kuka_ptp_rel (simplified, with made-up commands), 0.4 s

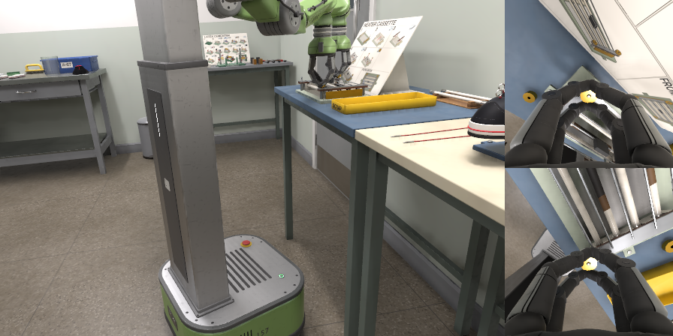R joints -28 -34 85 54 132 131 -154, 405 -29 890, 0 0 -100, 69 -72 0, 0, tips 19 -2 144, 18 6 148, -18 1 144, -18 -6 147. L joints -7 27 39 32 42 -121 161, 631 133 889, 0 0 -100, 38 -92 0, 0, tips 19 4 145, 18 -2 144, -18 -5 146, -18 2 144. Torso joints 733. Base. Camera -435 -1000 1055, 46 82 -35, 86 -51 -6

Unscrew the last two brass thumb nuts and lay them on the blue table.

R: PTP_REL {A1 -0.14, A2 2.48, A3 -6.39, A4 5.73, A5 -1.98, A6 2.81, A7 28.28}
R: GRIP(16.4)
R: SET_thumb({thumb_x 0.3, thumb_y -28.4, thumb_z 9.5})
R: SET_index({index_x 0.0, index_y 38.3, index_z 15.9})
R: SET_middle({middle_x 0.0, middle_y 35.0, middle_z 13.8})
R: SET_ring({ring_x 0.0, ring_y -37.4, ring_z 15.6})
L: PTP_REL {A1 -0.07, A2 -0.16, A3 -0.81, A4 0.90, A5 -0.47, A6 0.35, A7 -30.43}
L: GRIP(17.3)
L: SET_thumb({thumb_x 0.2, thumb_y 28.3, thumb_z 9.4})
L: SET_index({index_x 0.0, index_y -35.4, index_z 14.4})
L: SET_middle({middle_x 0.0, middle_y -38.8, middle_z 15.4})
L: SET_ring({ring_x 0.0, ring_y 36.3, ring_z 14.7})
SET_torso({t1 5.1})
